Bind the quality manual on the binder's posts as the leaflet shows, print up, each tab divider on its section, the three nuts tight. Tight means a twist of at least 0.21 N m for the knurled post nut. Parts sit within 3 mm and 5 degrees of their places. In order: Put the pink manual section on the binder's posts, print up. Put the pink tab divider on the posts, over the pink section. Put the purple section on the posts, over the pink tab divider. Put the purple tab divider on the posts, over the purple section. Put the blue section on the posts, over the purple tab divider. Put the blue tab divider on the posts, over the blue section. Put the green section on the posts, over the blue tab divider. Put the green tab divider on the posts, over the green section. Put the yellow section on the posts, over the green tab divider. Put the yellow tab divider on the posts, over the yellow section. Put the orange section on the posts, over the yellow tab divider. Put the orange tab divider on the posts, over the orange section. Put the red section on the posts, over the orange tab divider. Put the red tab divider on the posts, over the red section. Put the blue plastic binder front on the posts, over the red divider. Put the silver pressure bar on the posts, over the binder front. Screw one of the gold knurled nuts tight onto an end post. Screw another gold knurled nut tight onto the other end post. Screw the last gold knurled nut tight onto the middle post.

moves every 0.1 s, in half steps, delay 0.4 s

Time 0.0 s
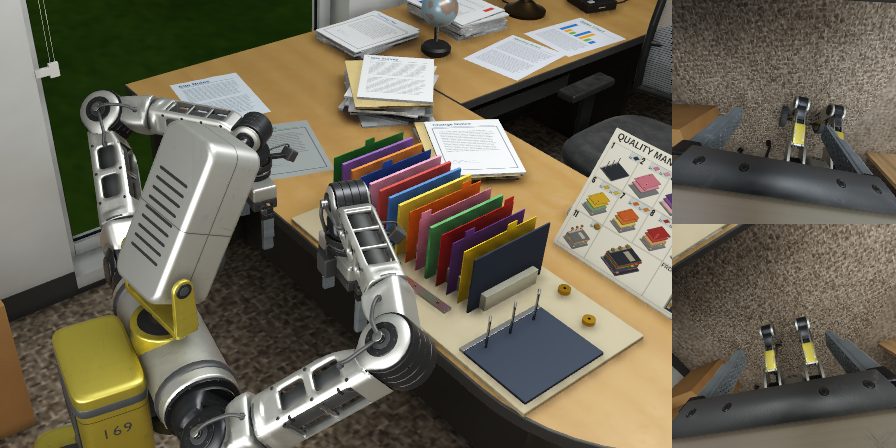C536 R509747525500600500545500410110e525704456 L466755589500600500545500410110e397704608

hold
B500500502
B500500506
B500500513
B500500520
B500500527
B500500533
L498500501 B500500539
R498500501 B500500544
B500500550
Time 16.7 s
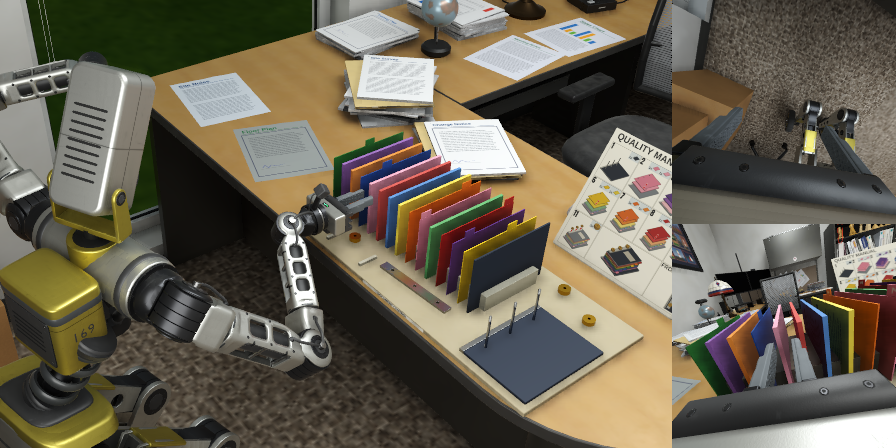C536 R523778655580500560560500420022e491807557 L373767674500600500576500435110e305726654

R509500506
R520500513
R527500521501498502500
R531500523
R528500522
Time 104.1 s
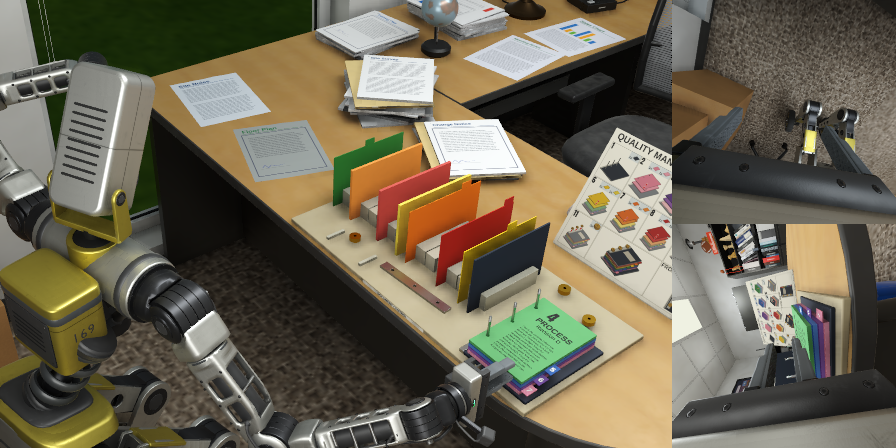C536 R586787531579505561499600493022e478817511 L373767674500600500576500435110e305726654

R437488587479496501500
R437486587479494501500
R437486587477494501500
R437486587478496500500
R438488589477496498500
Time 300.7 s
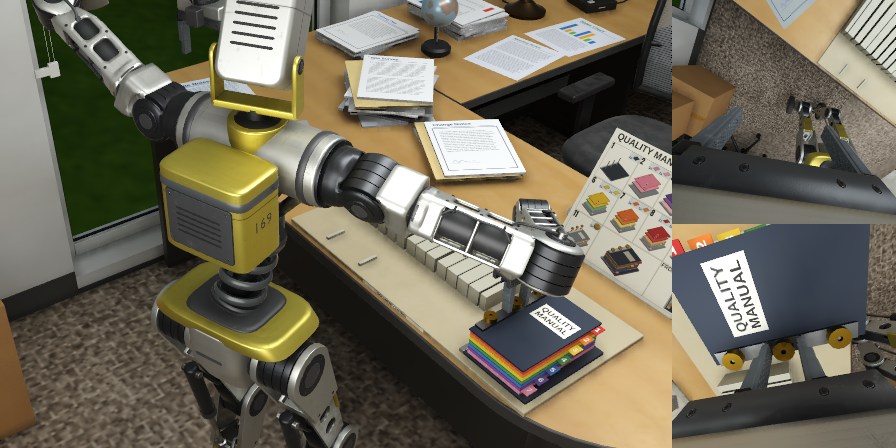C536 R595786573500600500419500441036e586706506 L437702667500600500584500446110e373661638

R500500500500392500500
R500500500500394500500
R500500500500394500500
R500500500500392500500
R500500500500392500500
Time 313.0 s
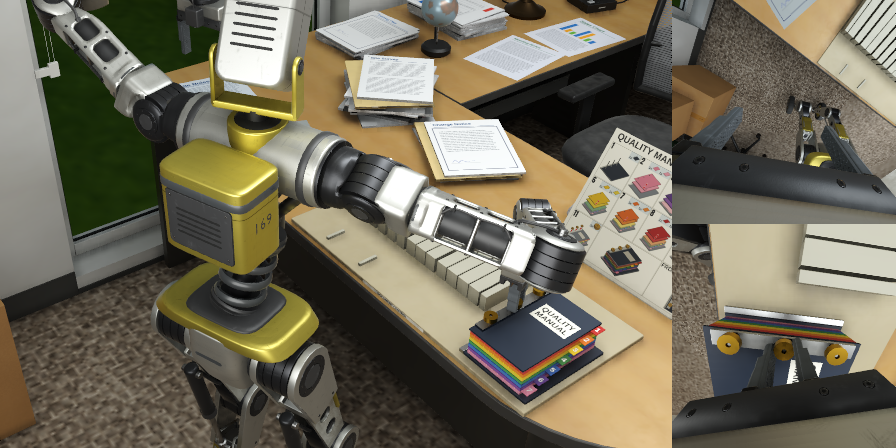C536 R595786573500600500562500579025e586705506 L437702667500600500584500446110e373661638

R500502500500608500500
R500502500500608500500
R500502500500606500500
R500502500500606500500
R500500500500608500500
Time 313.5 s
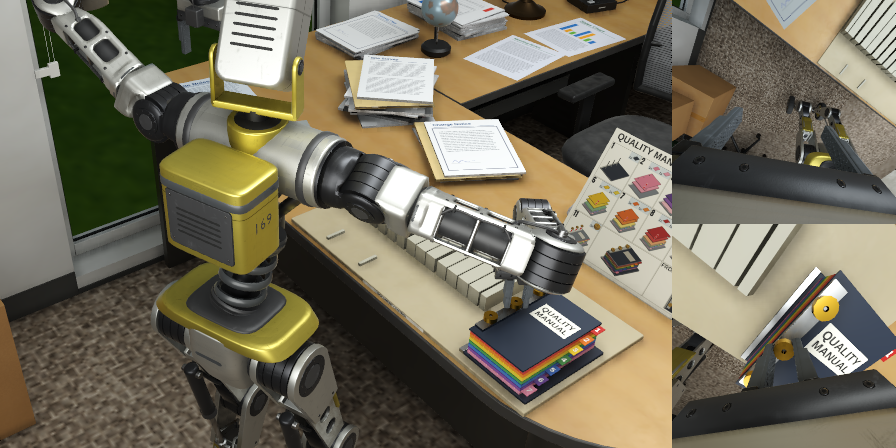C536 R595786573500600500600500492025e586705506 L437702667500600500584500446110e373661638

R498500501500608500500
R498500501500608500500
R498500501500608500500
R498500501500606500500
R498500501500606500500
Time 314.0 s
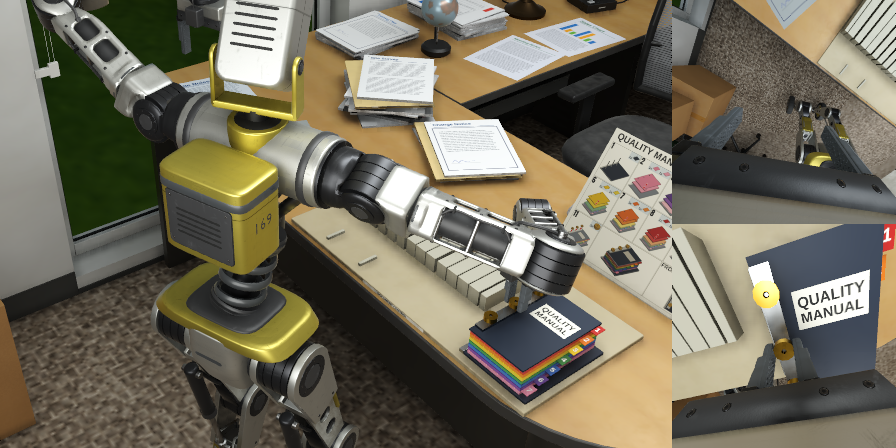C536 R595786573500600500557500418025e586706506 L437702667500600500584500446110e373661638

R498500501500608500500
R498500501500608500500
R498500501500606500500
R498500501500600500500
R498500501500564500500
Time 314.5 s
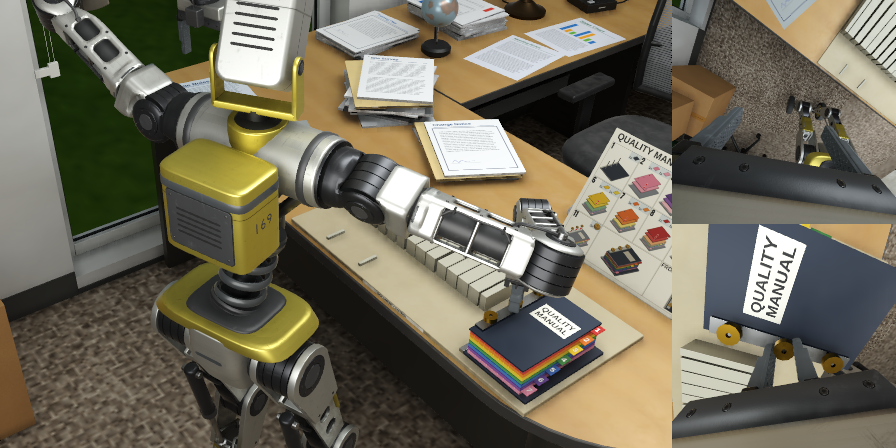C536 R595786573500600500464500407025e586706506 L437702667500600500584500446110e373661638

R498500501500524500500
hold
hold
R498500501500500500511
hold
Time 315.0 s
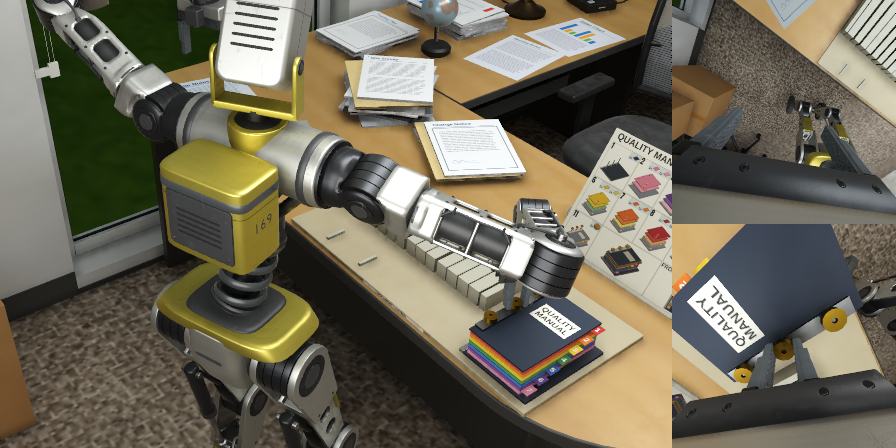C536 R595786573500600500404500473025e586707506 L437702667500600500584500446110e373661638

hold
hold
R502500499500492500500
R502500499500456500500
R502500499500416500500
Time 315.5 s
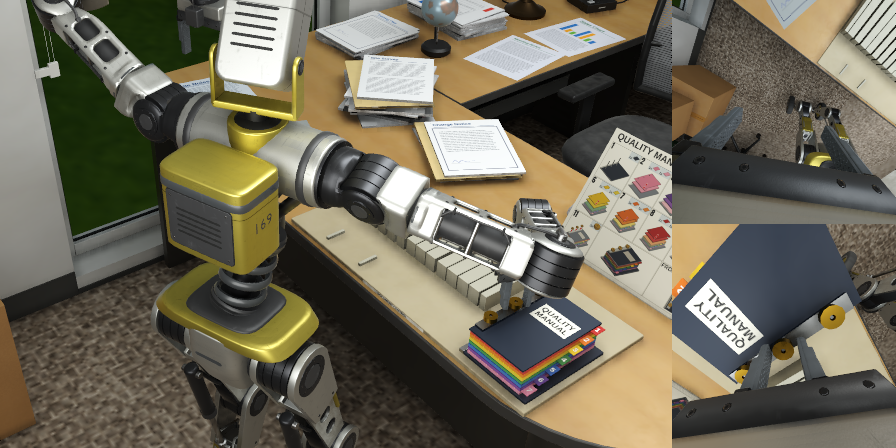C536 R595786573500600500402500478036e586707506 L437702667500600500584500446110e373661638

R500500500502396499500
R500500500500394500500
R500500500500394500500
R501500502500392500500e503492505
R500500500500392500500
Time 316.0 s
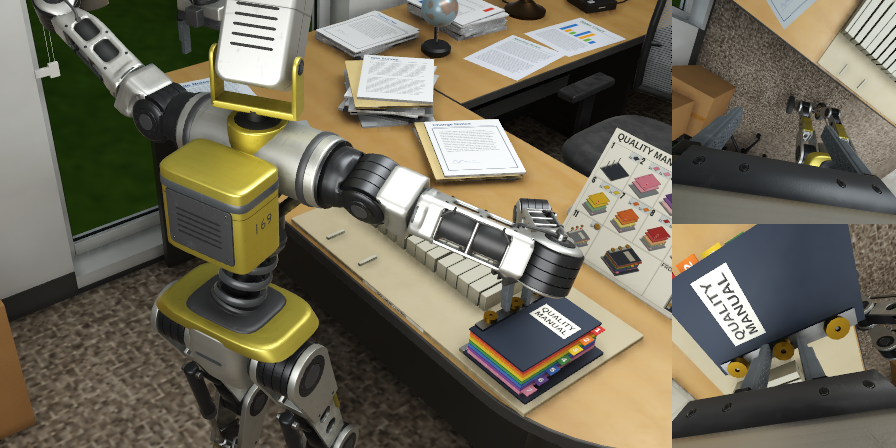C536 R595786573500600500414500449036e586707506 L437702667500600500584500446110e373661638

R500498500500394500500
R499500498500394500500
R500500500500392500500
R500502500500392500500
R500502500500394500500
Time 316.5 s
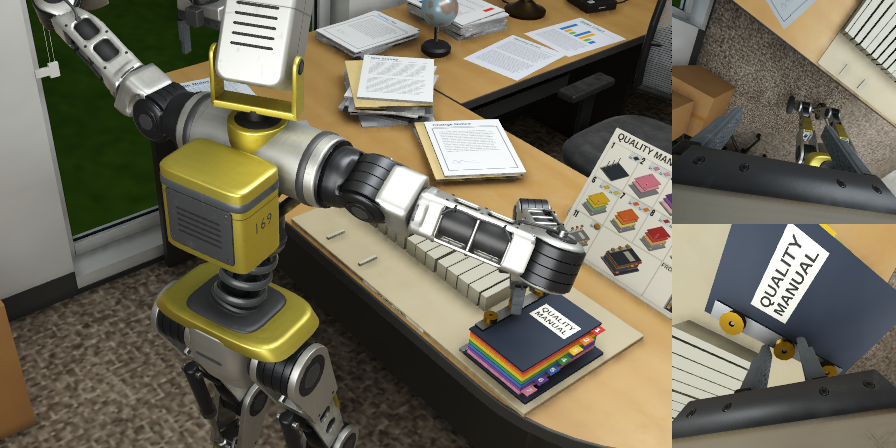C536 R595786573500600500485500401036e586705506 L437702667500600500584500446110e373661638

R500500500500394500500
R500500500500392500500
R500500500499392498500
R500500500499394498500
R500500500500394500500
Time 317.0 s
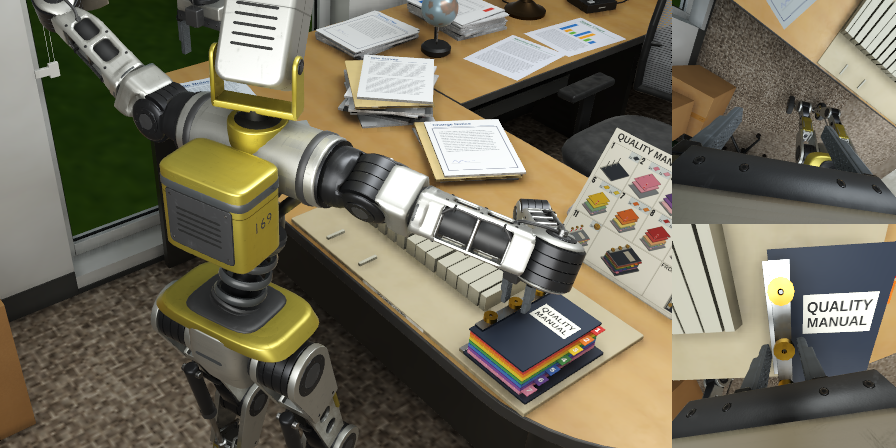C536 R595786573500600500574500432036e586705506 L437702667500600500584500446110e373661638

R500500500500392500500
R500500500500392500500
R500498500500392500500
R500500500500394500500
R500500500500394500500
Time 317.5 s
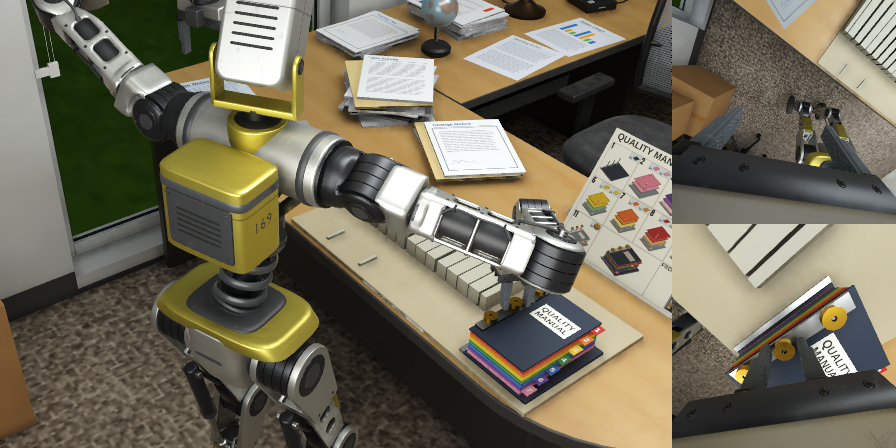C536 R595786573500600500595500533036e586705506 L437702667500600500584500446110e373661638

R501500502500394500500
R501500502500392500500
R500500500500392500500
R500500500500392500500
R500500500500394500500
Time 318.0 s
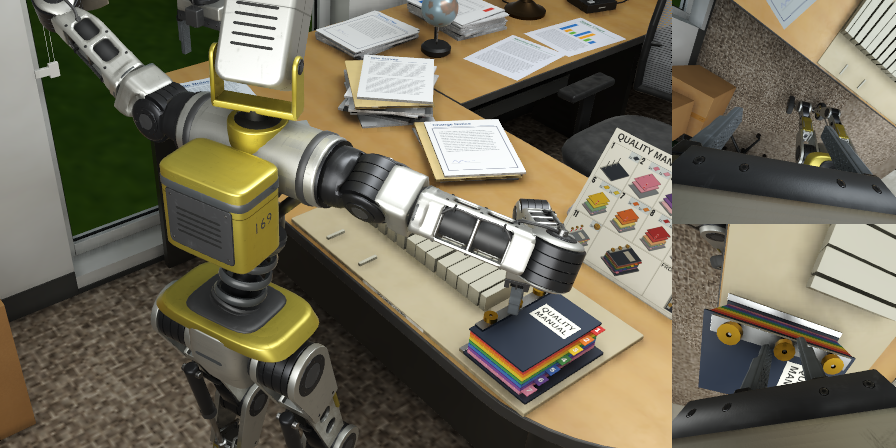C536 R595786573500600500535500594036e586705506 L437702667500600500584500446110e373661638

R500500500500400500500
R500500500500436500500
hold
hold
R500500500500500500464
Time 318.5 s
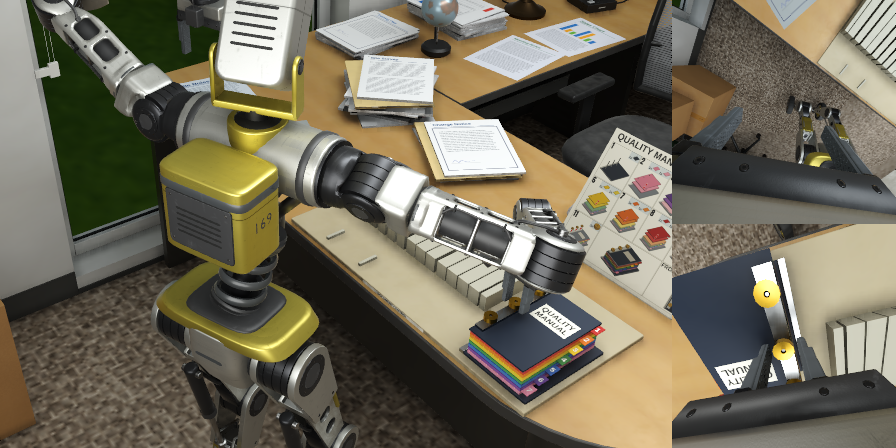C536 R595786573500600500441500581036e586705507 L437702667500600500584500446110e373661638

hold
hold
hold
hold
hold
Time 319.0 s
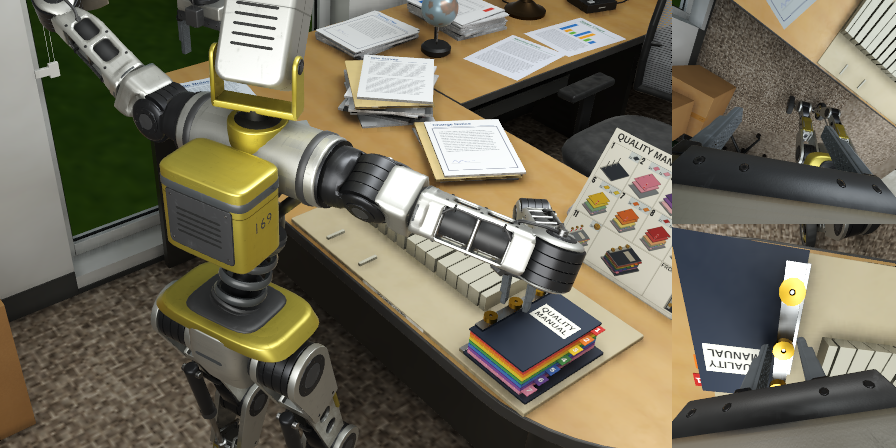C536 R595786573500600500415500553031e586705507 L437702667500600500584500446110e373661638

R500500500502544499504
R500500500502588499500
R500500500500606500500
R498500501500606500500
R498500501500606500500
R498500501500608500500
R498500501500608500500
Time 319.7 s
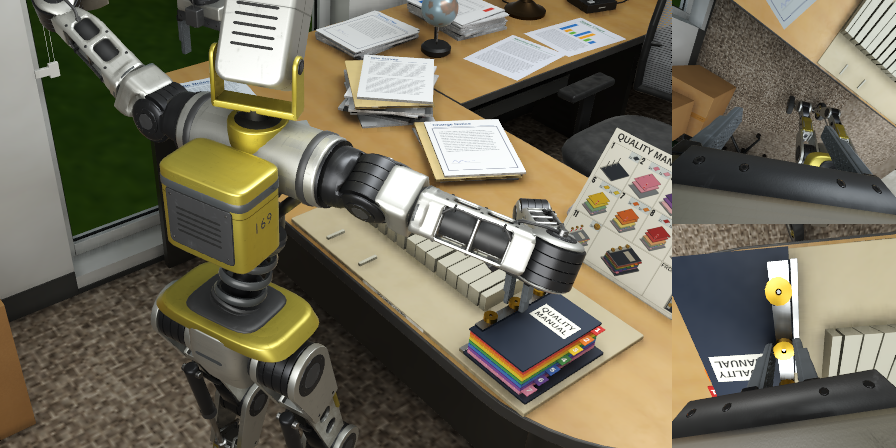C536 R595786573500600500428500570025e586705507 L437702667500600500584500446110e373661638

R498500501500608500500
R498500501500606500500
R498500501500606500500
R498500501500608500500
R498500501500608500500
